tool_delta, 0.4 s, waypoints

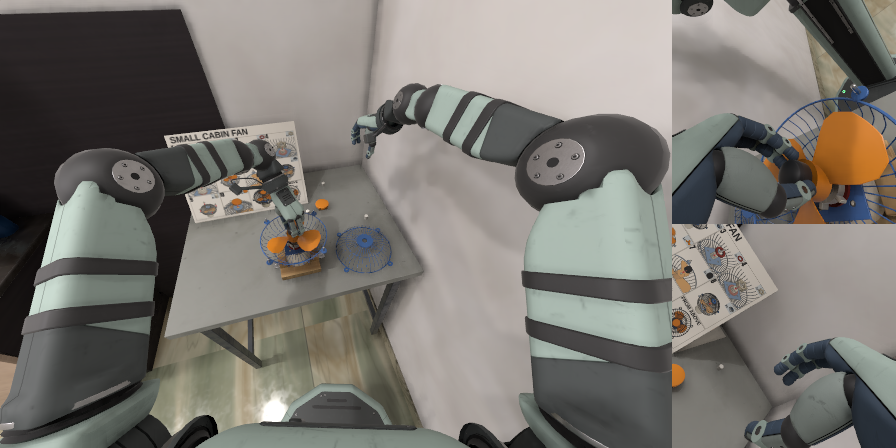R 73 322 563, -9 98 19, -48 -21 85, 48, tips 13 8 105, 20 69 105, 5 69 105, -9 34 55. L -119 463 388, 0 100 0, -68 0 73, 21, tips 16 -22 104, 20 -56 105, 5 -56 105, -8 -35 48. Base. Camera 621, 0 75 66, 100 0 0

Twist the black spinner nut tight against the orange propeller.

R500499499500500500501t500499500i500500500m500500500r500500500 L499496500500500518505t499501500i500496500m500497500r500501501 B500500500
